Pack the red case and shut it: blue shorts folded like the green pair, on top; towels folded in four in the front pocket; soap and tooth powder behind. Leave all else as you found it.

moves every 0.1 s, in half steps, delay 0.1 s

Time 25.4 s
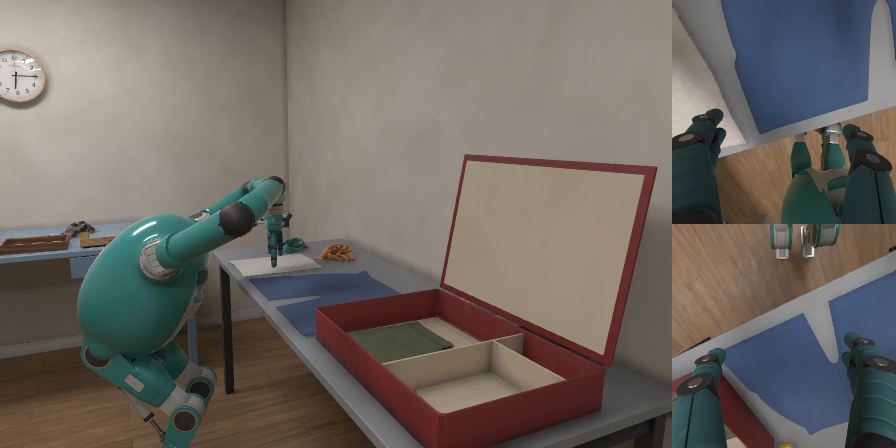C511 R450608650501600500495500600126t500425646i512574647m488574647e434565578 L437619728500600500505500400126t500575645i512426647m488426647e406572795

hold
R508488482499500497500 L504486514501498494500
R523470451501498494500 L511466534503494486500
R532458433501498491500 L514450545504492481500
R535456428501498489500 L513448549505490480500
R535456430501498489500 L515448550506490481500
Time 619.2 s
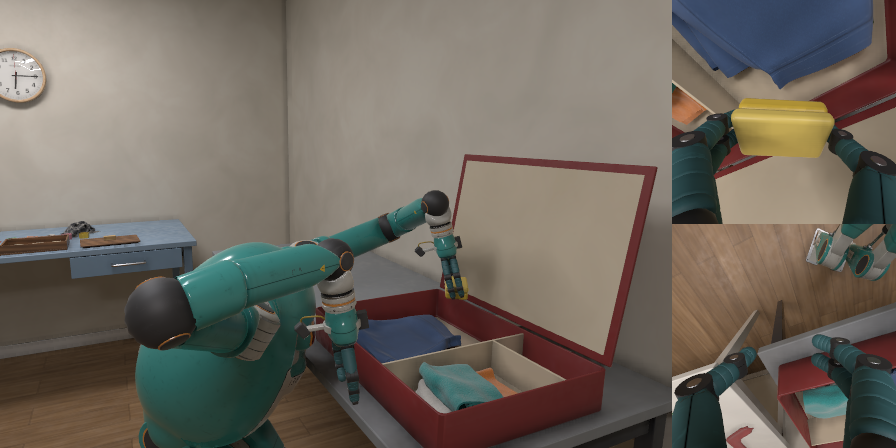C511 R509618456514599503487499599061t500460645i512539647m488539646e445565405 L585611571528596500514496599086t500550646i512448648m488447647e546580636

L545502434497482498500
L545504434497482498500
L544502435497482498500
L544502435497482498500
L544504435497482498500
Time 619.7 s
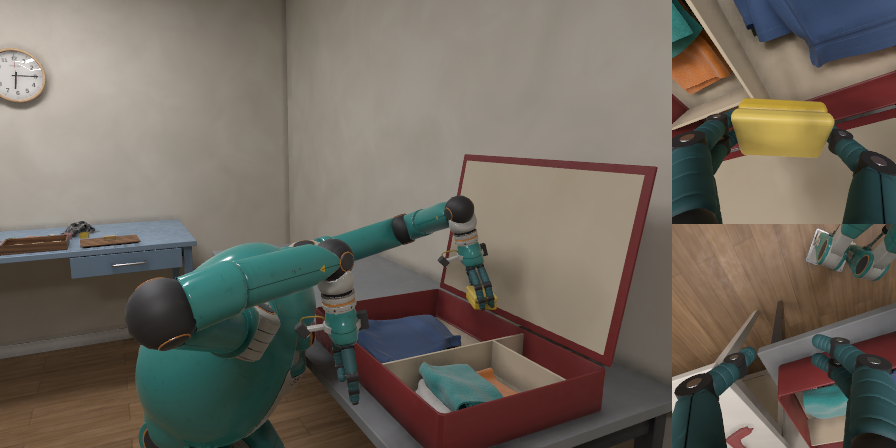C511 R509618456514599503487499599061t500460645i512539647m488539646e445566405 L597612554529596502497499600086t500550646i512448648m488447647e555580616

L545502434498482496500
L545502434498482496500
L543502433497484498500
L541504436497484498500
L541510445497486498500
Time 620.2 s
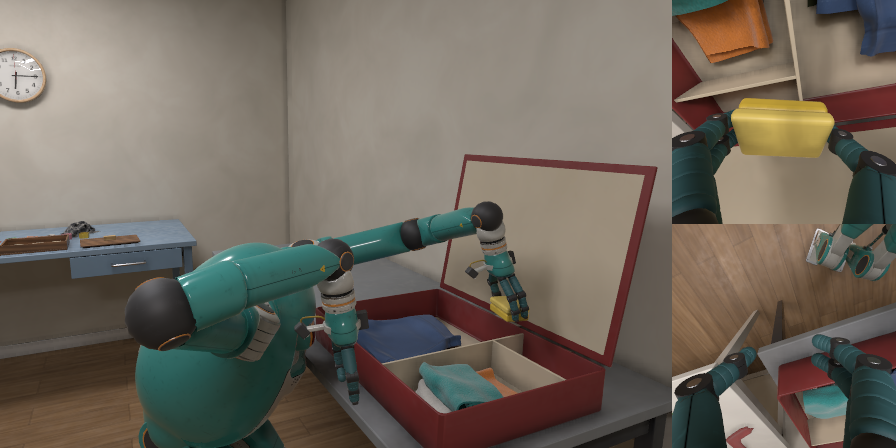C511 R509618456514599503487499599061t500460645i512539647m488539646e445566405 L609613535529596505480501598086t500550646i512448648m488447647e558579593

L538518453497490498500
L535522458498492499500
L535522458498492499500
L536522456499490497500
L533520459499492497500
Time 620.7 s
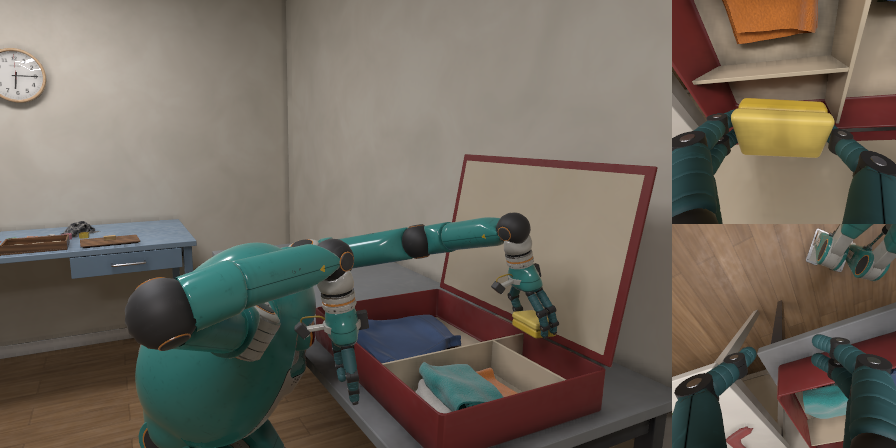C511 R509618456514599503487499599061t500460645i512539647m488539646e445566405 L619618523529596506470503596086t500550646i512448648m488447647e556581573

L519512474498496499500
L507502492498498499500
hold
hold
L505520499
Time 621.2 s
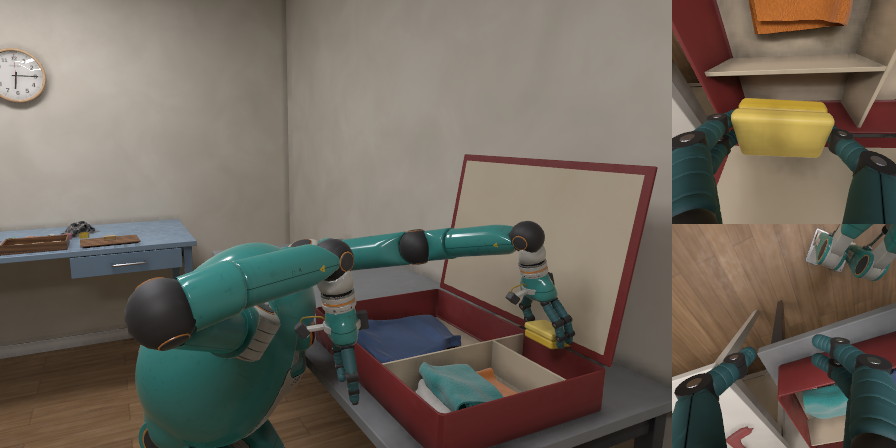C511 R509618456514599503487499599061t500460645i512539647m488539646e445565405 L623620519529595506467504594086t500550646i512448648m488447647e555581567

L512538495498500499500
L514548496
L514544496497500501500
L513544498
L509540496
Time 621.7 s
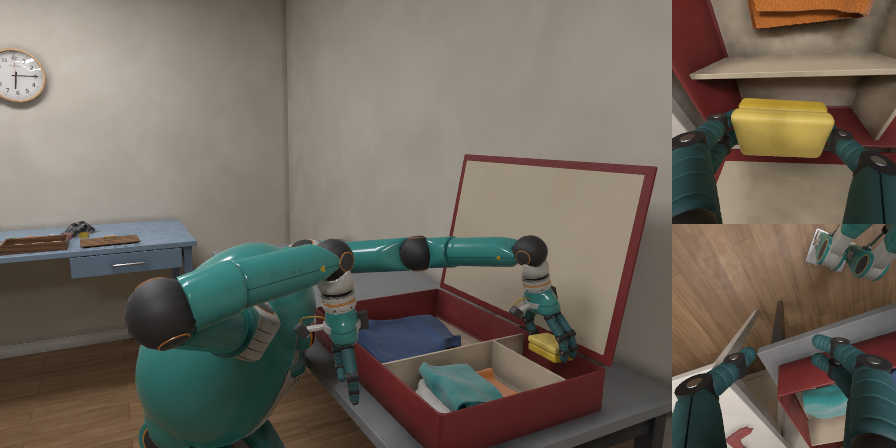C511 R509618456514599503487499599061t500460645i512539647m488539646e445565405 L626631518529596505467505594086t500550646i512448648m488447647e555587565

L509542496
L509540496499500502500
L509540496
L507538495
L506532497
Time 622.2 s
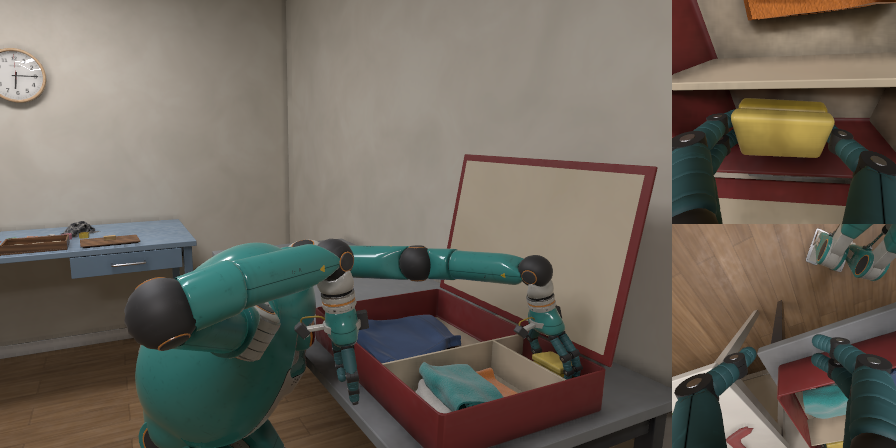C511 R509618456514599503487499599061t500460645i512539647m488539646e445565405 L628642517528596504467505594086t500550646i512448648m488447647e554592560

L504526498500500500500
L502522497
L502522497501500503500
L501522498
L498520499e499512497
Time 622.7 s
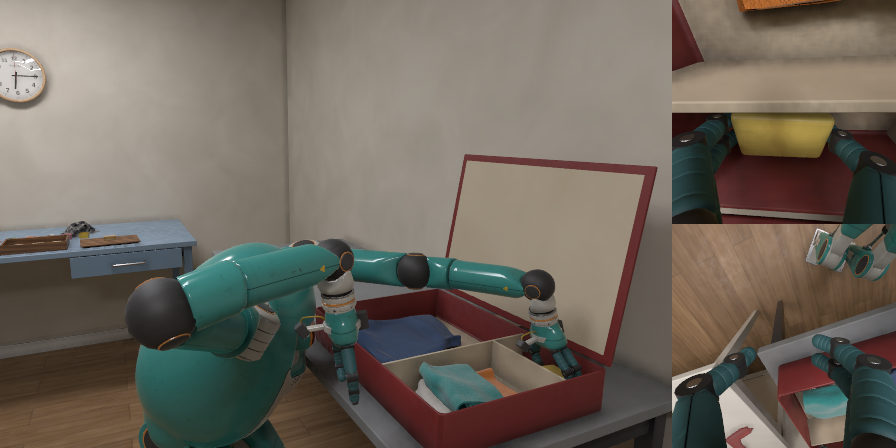C511 R509618456514599503487499599061t500460645i512539647m488539646e445565405 L629649516526596505467504594086t500550646i512448648m488447647e550595553

L499512502e509508512
Le504504505
hold
L500502500
hold
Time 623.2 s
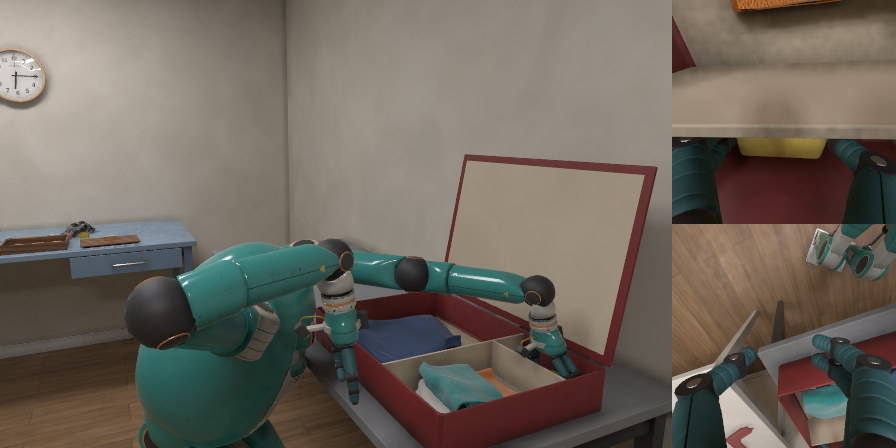C511 R509618456514599503487499599061t500460645i512539647m488539646e445565405 L629651516527596505467504594086t500550646i512447648m488446647e551596554

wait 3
Lt500488500i500509500m500511500
Lt500496500i500503500m500504500
Lt500501500i500499500m500499500
Lt500502500i500498500m500498500
Lt500503500i500497500m500497500
Lt500504500i500496500m500496500
Li500497500
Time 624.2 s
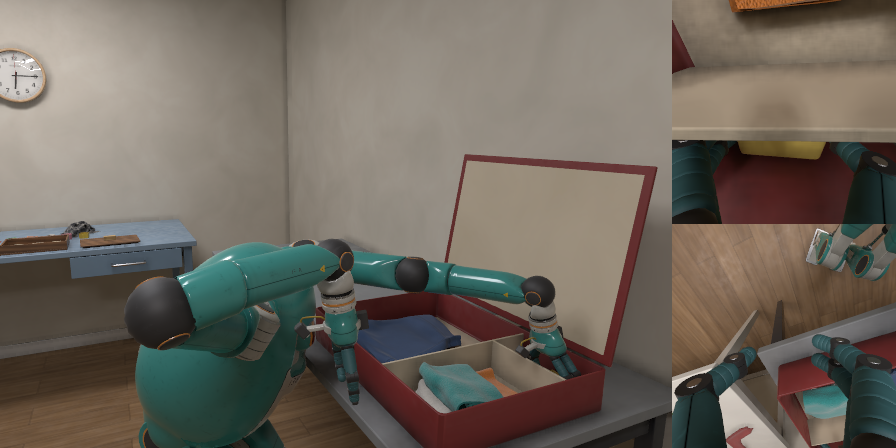C511 R509618456514599503487499599061t500460645i512539647m488539646e445565405 L629652516526596505467504594092t500553646i512444648m488443647e551596554

Lt500506500i500499500m500499500
hold
Li500499499
L500498500
L501484498t500501500e489486482
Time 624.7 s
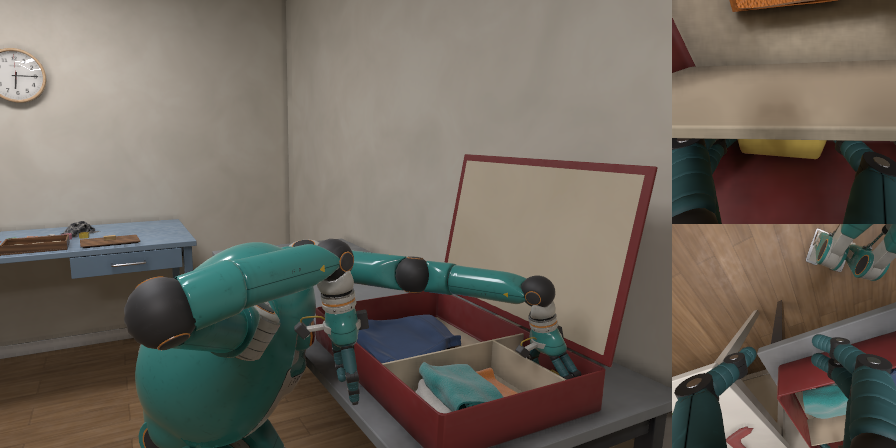C511 R509618456514599503487499599061t500460645i512539647m488539646e445565405 L629651516526596505467504594100t500559646i512442647m488441647e551596554

L500466500e495482497
L497458501e510484527
Re498496503 L495460504499500497500e520488541
L492452507
L487438506499500497500
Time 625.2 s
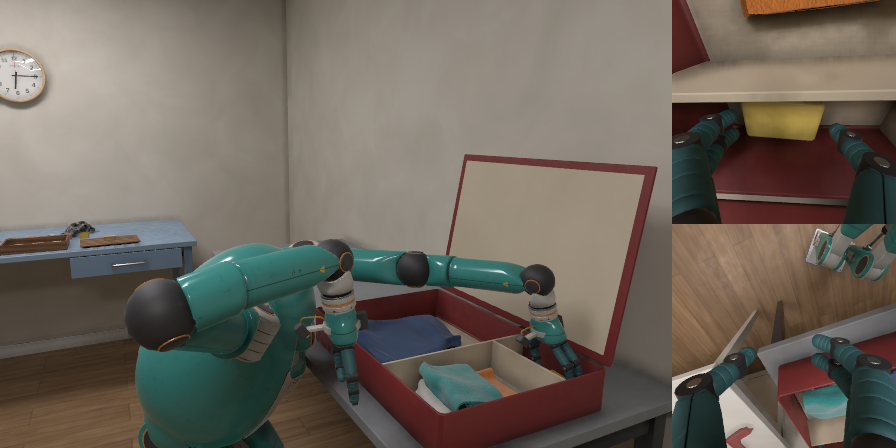C511 R509617456514599503487499599061t500460645i512539647m488539646e444565405 L628642516528596504468505594102t500560646i512441647m488441647e554592560

L483440509501500498500
L483438509501502498500m500499500
L478444515501504498500t500494500i500504500m500503500
L472450521503506499500t500497500i500503500
L472452525502508501500t500497500m500502500
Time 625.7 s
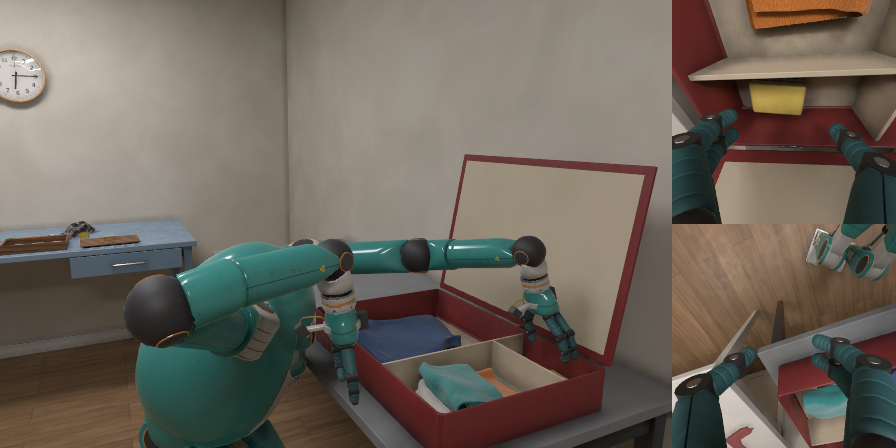C511 R509618456514599503487499599061t500460645i512539647m488539646e444565405 L623626519530595505469505595097t500557646i512443647m488442647e557586572

L472450525502510501500t500493501i500506501m500506501
L470450524503510502500t500498500i500503500m500504500
L471454523503508502500t500497500i500505500m500504500
L483470513t500502499i500500499m500500499
L494490506502502501500t500497500i500504500m500503500
